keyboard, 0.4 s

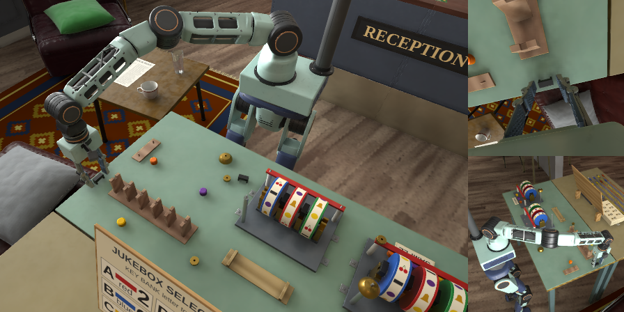R -401 825 604, 1 100 1, -52 1 -85, 52. Base. Camera 855, 4 76 65, 100 -5 0

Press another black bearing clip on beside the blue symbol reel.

> f2 x40
